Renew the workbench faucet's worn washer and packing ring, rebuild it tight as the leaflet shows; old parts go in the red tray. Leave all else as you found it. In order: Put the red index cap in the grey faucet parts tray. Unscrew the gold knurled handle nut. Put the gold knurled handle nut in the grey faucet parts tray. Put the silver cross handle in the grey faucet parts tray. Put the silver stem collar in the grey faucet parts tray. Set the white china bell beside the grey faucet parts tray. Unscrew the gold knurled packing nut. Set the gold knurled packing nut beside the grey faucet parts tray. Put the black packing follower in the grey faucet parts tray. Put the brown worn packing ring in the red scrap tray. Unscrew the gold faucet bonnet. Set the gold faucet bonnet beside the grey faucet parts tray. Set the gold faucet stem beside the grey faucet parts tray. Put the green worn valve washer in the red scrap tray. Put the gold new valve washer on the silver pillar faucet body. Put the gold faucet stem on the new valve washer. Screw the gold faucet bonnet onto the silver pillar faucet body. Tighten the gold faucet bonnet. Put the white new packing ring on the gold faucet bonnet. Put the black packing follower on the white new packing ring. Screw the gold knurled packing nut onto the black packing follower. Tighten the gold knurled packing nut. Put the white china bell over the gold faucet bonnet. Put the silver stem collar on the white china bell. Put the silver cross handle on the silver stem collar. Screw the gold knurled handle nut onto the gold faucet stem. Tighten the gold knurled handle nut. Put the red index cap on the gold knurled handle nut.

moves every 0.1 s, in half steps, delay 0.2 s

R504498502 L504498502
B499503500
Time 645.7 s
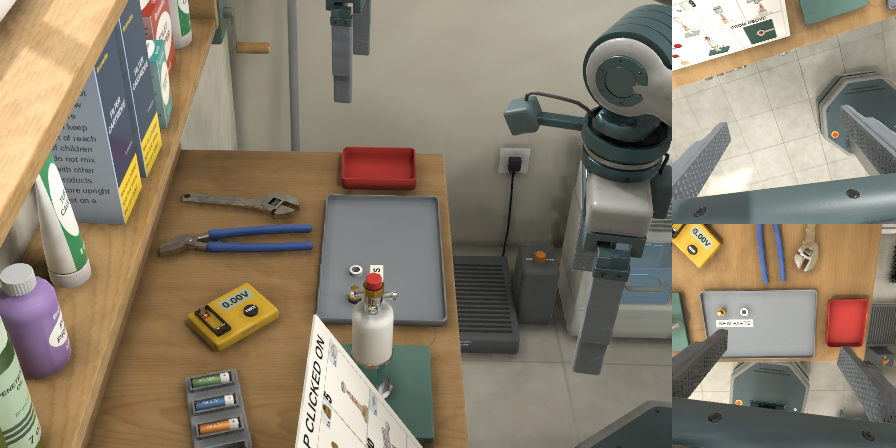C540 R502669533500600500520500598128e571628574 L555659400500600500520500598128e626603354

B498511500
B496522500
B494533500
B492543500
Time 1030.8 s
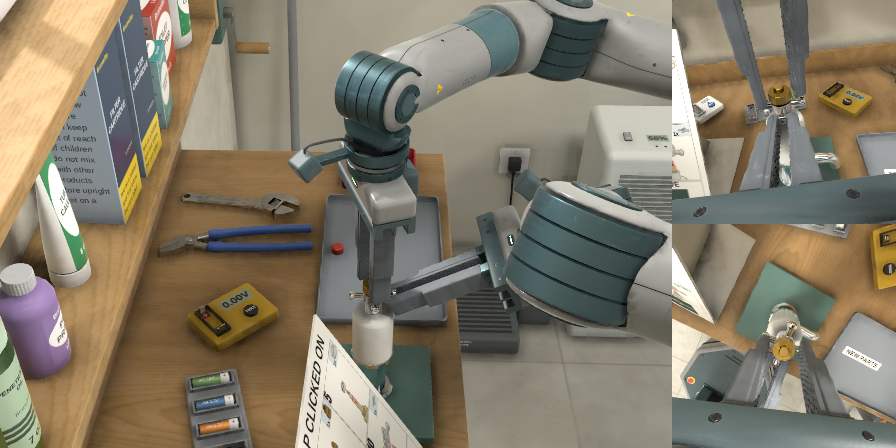C540 R506692446500600500463500593034e567638505 L512698446410542497496500600010e546624382

R502498500500494500466
R502498500500498500500
hold
hold
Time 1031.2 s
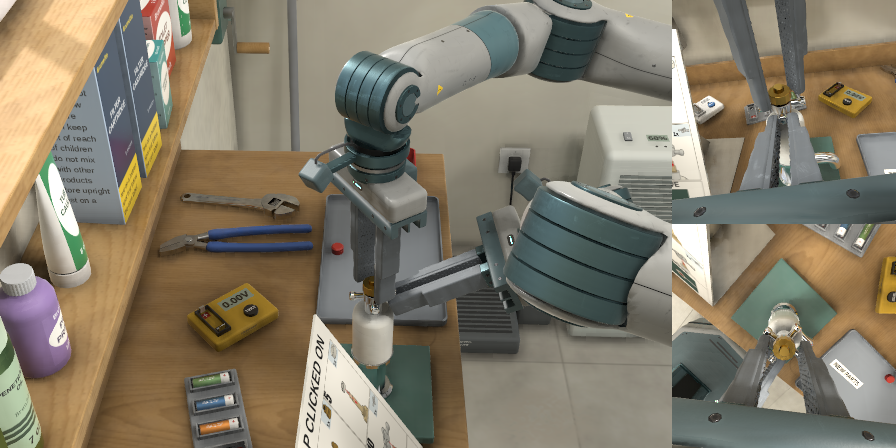C540 R507692446500600500448500585034e567639505 L512698446410542497496500600010e546624382

R502498500500526500500
R502498500500570500500
R502498500500610500500
R502498500500636500500
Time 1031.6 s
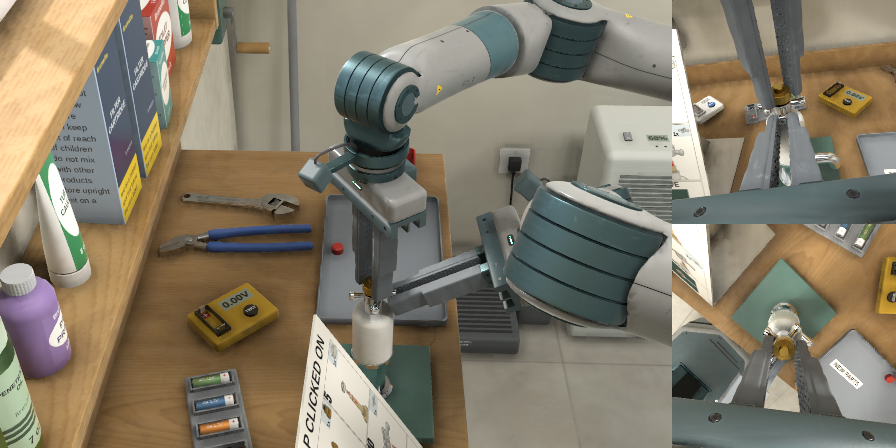C540 R507692446500600500450500586025e567639505 L512698446410542497496500600010e546624382

R502498500500646500500
R502498500500650500500e502486494
R502498500500652502500
R504498500502652502500
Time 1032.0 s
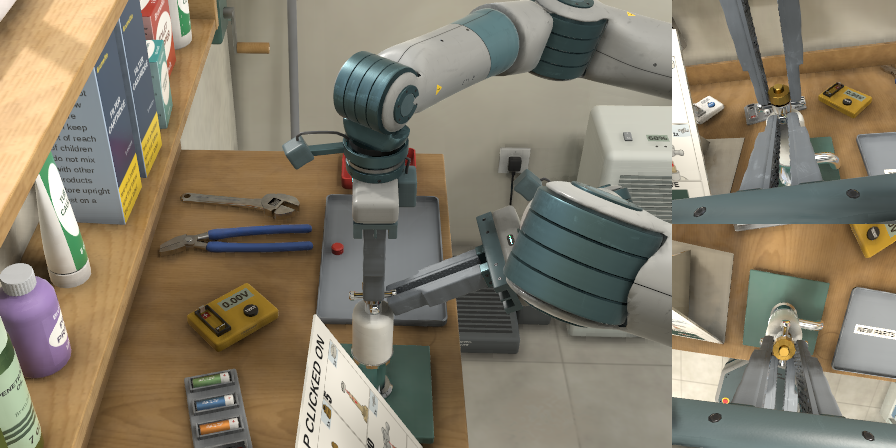C540 R506692446500600500513500599025e567638505 L512698446410542497496500600010e546624382

R504498500500652502500
R502498500500652500500
R502498500500652500500
R502498500500652500500
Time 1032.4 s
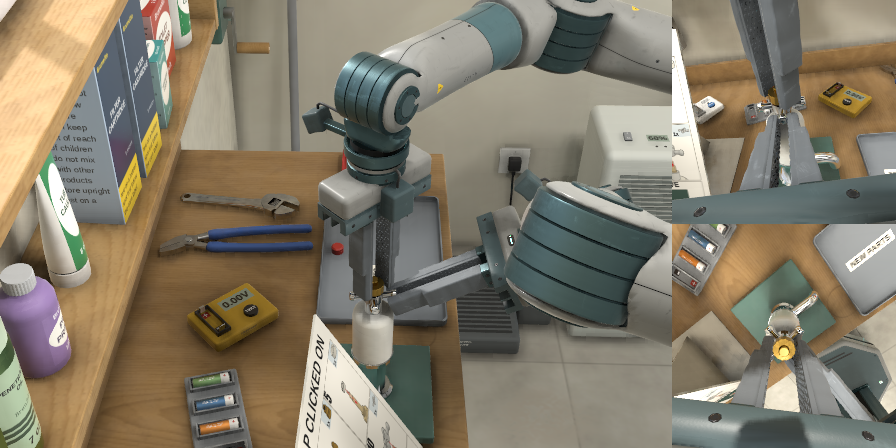C540 R507692446500600500582500557025e567635505 L512698446409542497496500600010e546624382

R504498500500652500500
R504498500500652502500
R504498500500652502500
R504498500500652500500
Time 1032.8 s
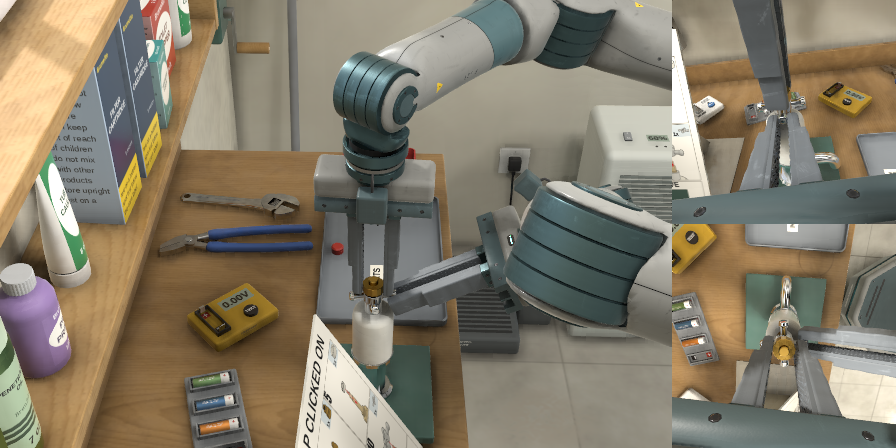C540 R506692446500600500597500477025e568633504 L512698446410542497496500600010e546624382

R502498500500652500500e503482488
R502498500500652500500
R502498500502654500500
R504498500502654500500
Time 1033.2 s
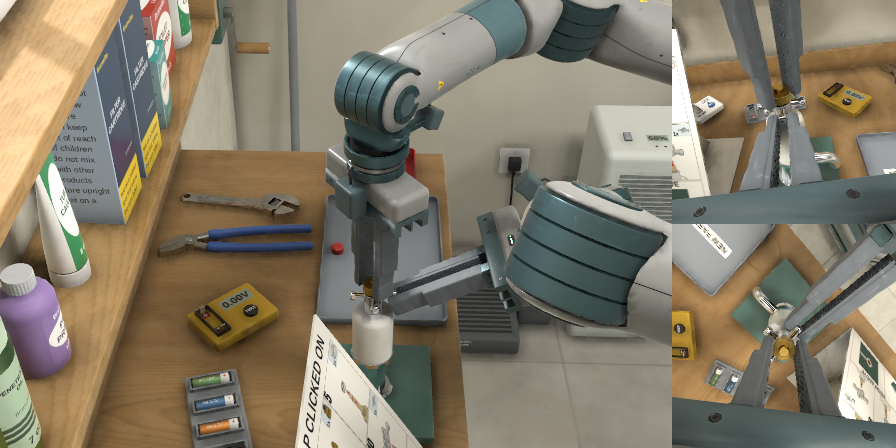C540 R506692446500600500549500413025e569630504 L512698446410542497496500600010e546624382

R504498500500652500500
R504498500500652500500
R504498500500652500500
R504498500500652500500
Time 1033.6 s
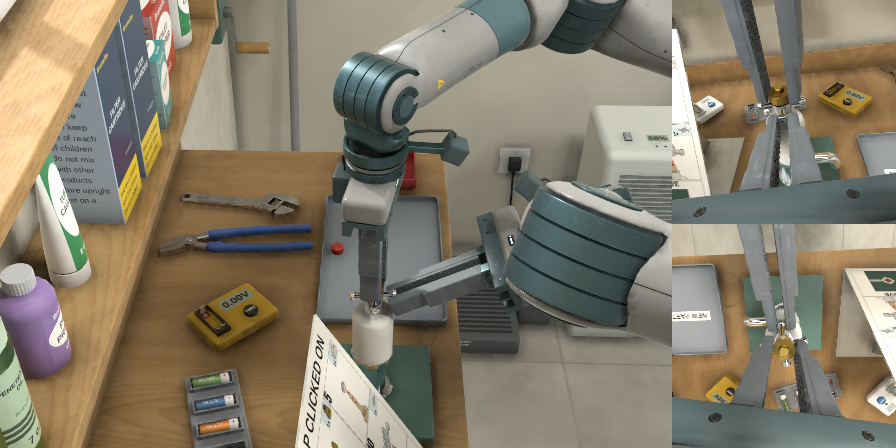C540 R506692446500600500467500406025e570626503 L512698446410542497496500600010e546624382

R504498500500652500500
R504498500502652500500e508476481
R504498500502652500500
R502498500500652500500
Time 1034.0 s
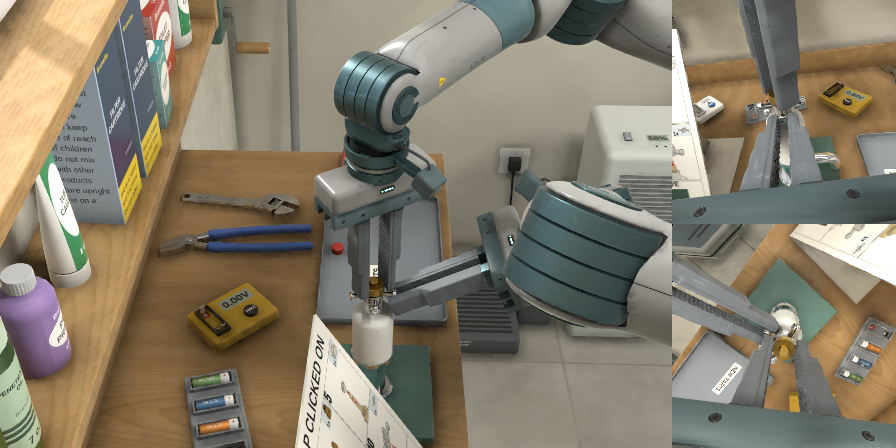C540 R506692446500600500408500461025e571623503 L512698446410542497496500600010e546624382

R502498500500628500500
R502498500500584500500
hold
hold
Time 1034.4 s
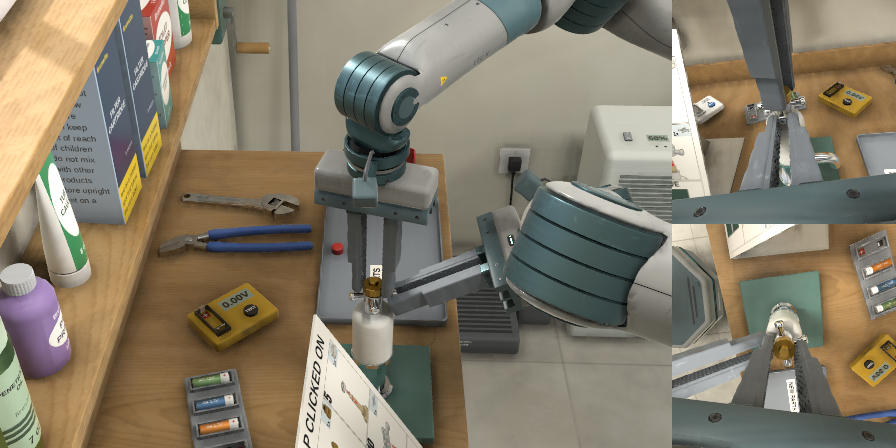C540 R507692446500600500408500540025e573618500 L512698446410542497496500600010e546624382

hold
hold
hold
R504498500500500500510
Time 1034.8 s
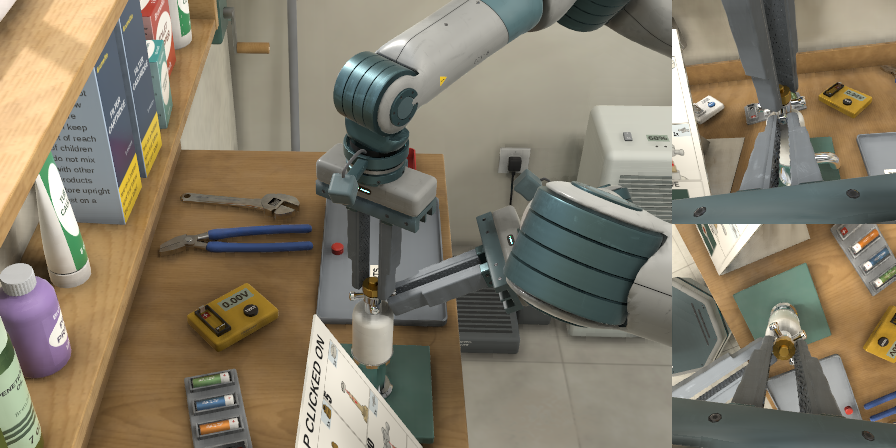C540 R506692446500600500417500556025e573617499 L512698446410542497496500600010e546624382

R504498500500500500509
hold
hold
R502498500500476500500
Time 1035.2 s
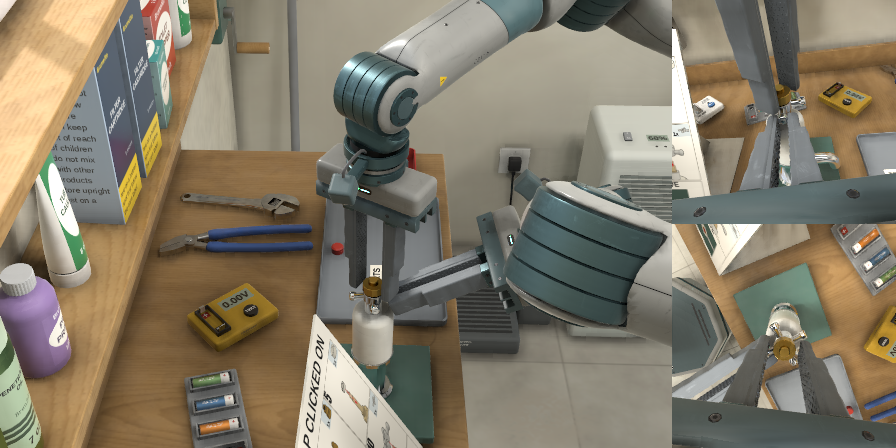C540 R507692446500600500417500556034e573617499 L512698446410542497496500600010e546624382

R502498500500430500500
R502500500500390500500
R502500502500364500500
R502500502500354500500
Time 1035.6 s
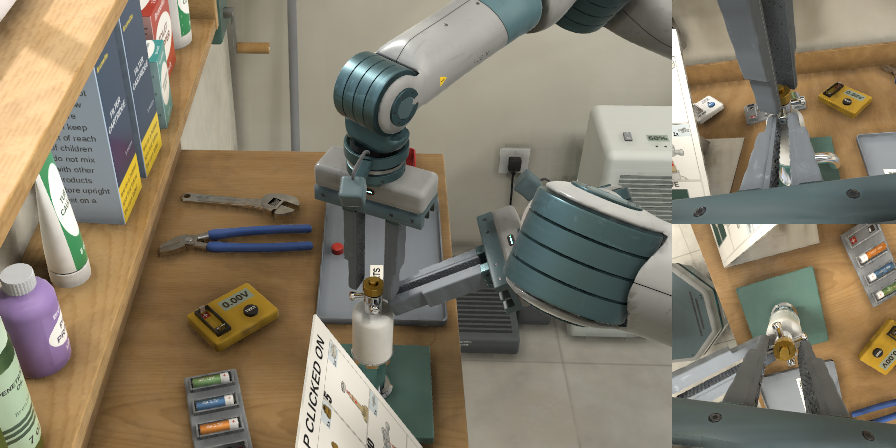C540 R507692446500600500407500538034e573618500 L512698446410542497496500600010e546624382

R502498500500350500500
R502498500500348500500
R504498500500348500500
R504498500500348500500
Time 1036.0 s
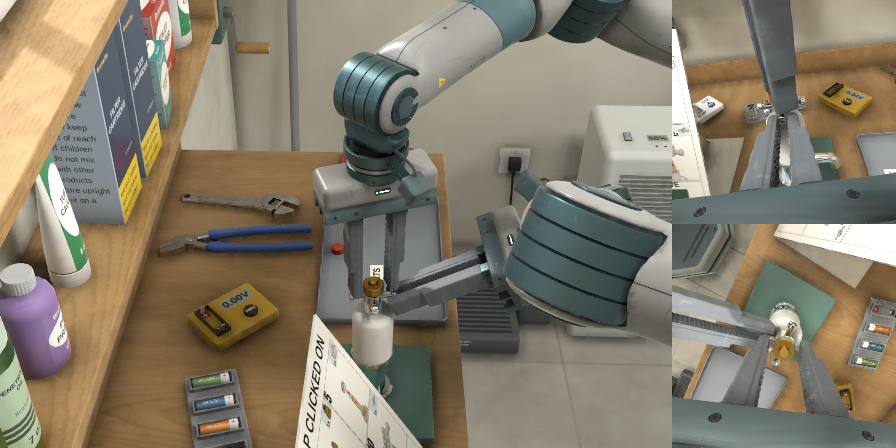C540 R506693446500600500408500461034e571622502 L512698446410542497496500600010e546624382

R504498500500348500500
R502498500500348500500
R502498500500348500500e492522499
R502500500500348500500
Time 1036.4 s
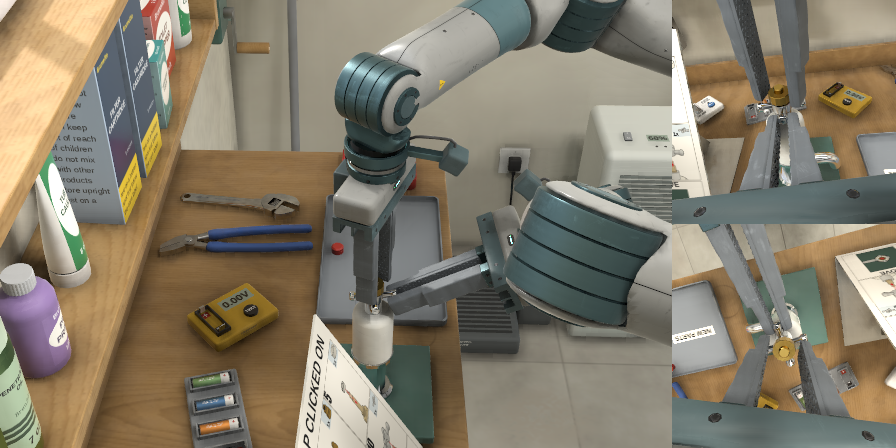C540 R507692446500600500468500405034e570626503 L512698446410542497496500600010e546624382

R502498500500348500500
R504498500500348498500
R504498500500348498500
R502498500500348498500
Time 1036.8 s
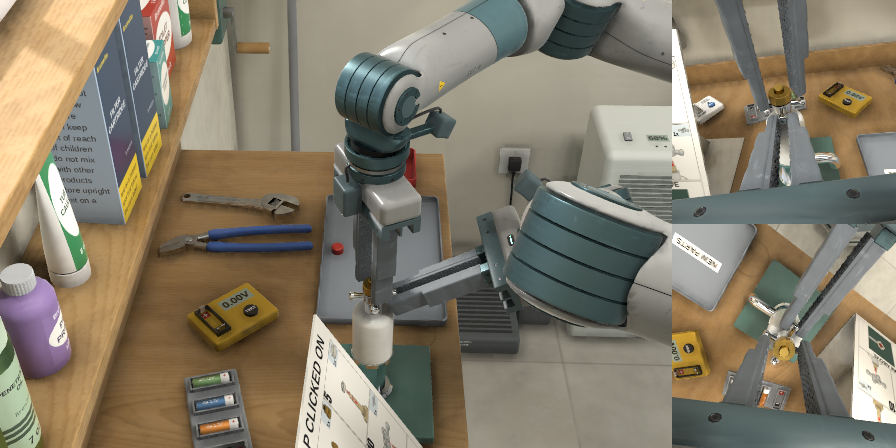C540 R507692446500600500549500413034e569629504 L512698446410542497496500600010e546624382

R502498500500348500500
R502498500498348500500
R502500500500348500500
R504498500500348500500
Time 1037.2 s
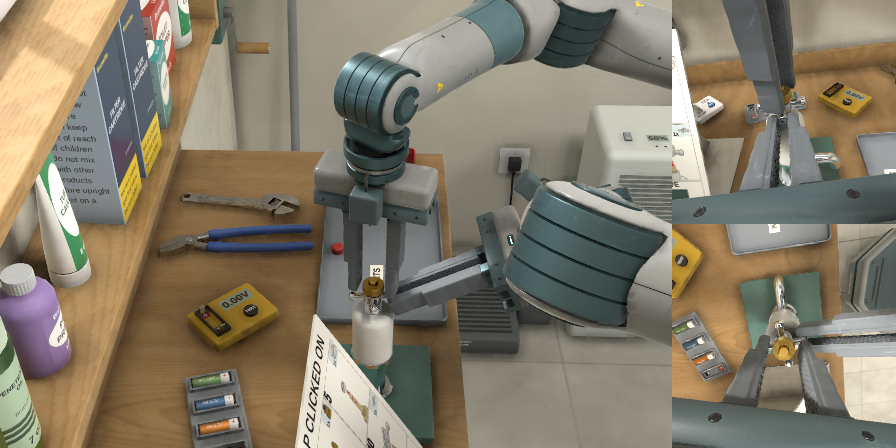C540 R506692446500600500597500478034e568633504 L512698446410542497496500600010e546624382

R504498500500348500500
R502498500500348500500
R502498500500348498500
R502498500500348500500
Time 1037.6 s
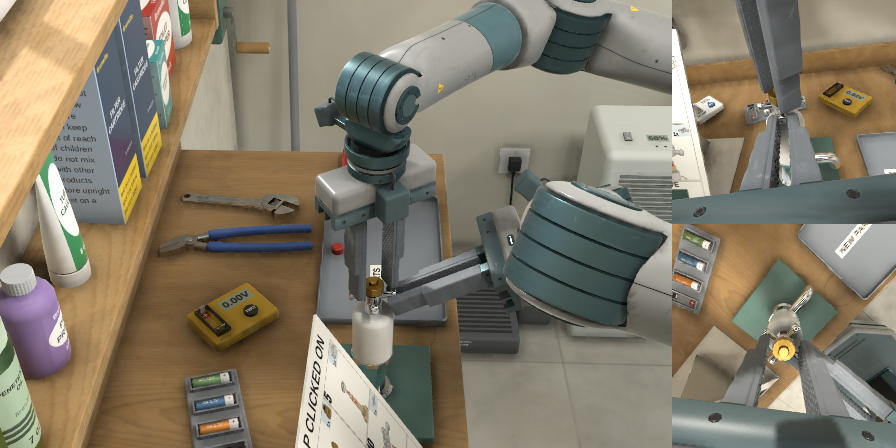C540 R507692446500600500582500557034e567635505 L512698446410542497496500600010e546624382

R504498500500348500500
R504498500500348500500
R504498500500348500500
R502498500500372500500
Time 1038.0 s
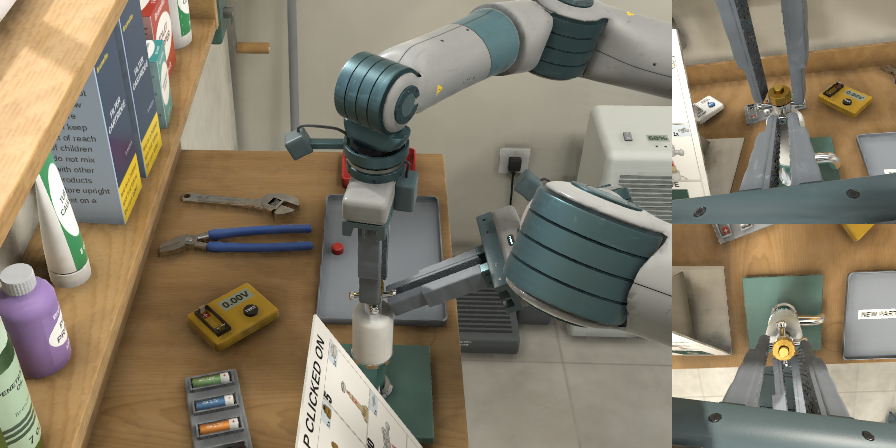C540 R507692446500600500513500599034e567638505 L512698446410542497496500600010e546624382

R502498500500416500500
hold
hold
R502498500502496500466
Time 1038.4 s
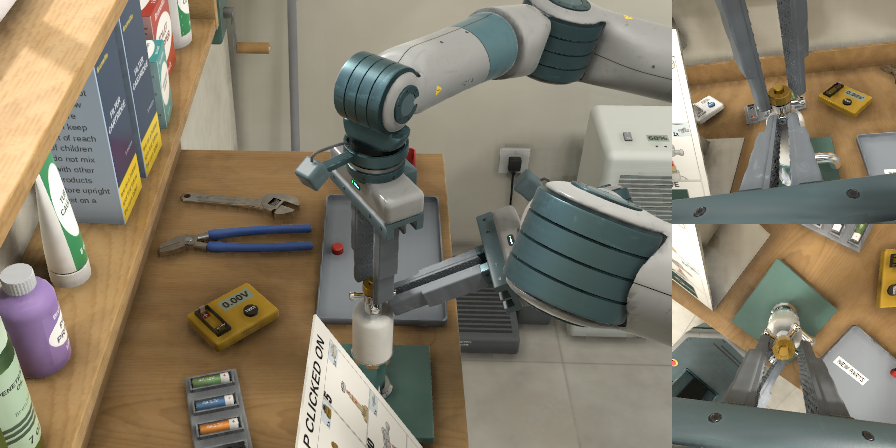C540 R506692446500600500451500587034e566639505 L512698446410542497496500600010e546624382

hold
L502498500
hold
R504498500500526500500e502496498
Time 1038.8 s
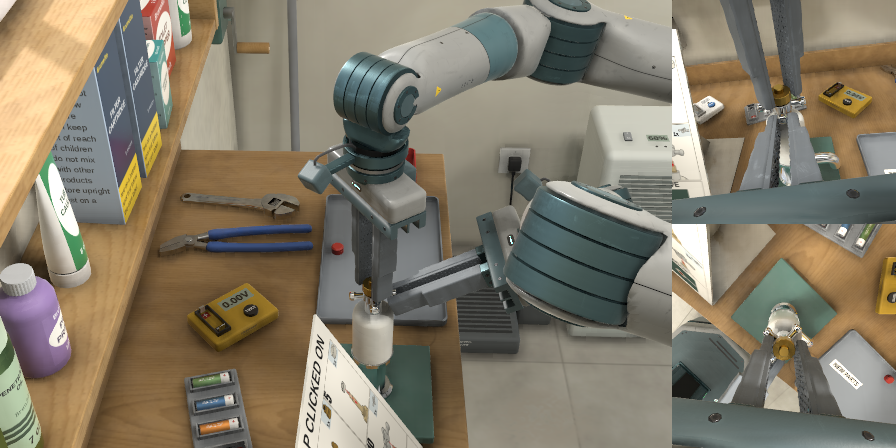C540 R506692446500600500447500585025e566639505 L512698446410542497496500600010e546624382

R504498500500570502500
R504498500500610502500
R502498500500636500500
R502500500500646500500
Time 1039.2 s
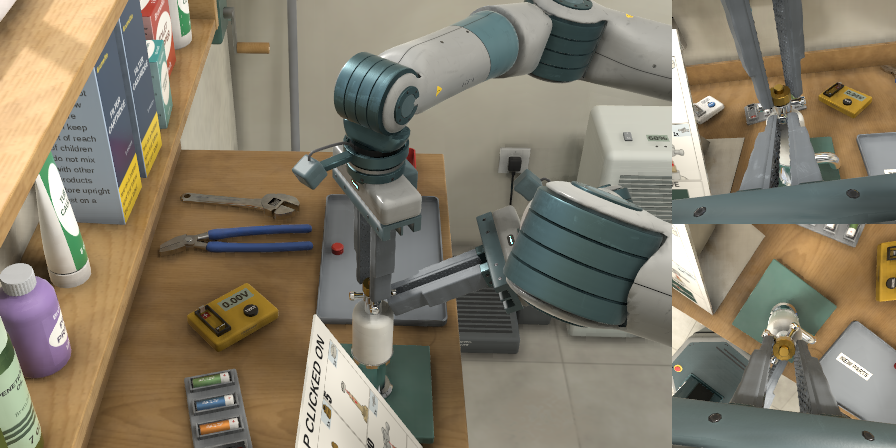C540 R507692446500600500466500594025e567639505 L512698446409542497496500600010e546624382

R502500500500650500500
R504500500500652500500
R504500500500652502500
R504500500500652500500
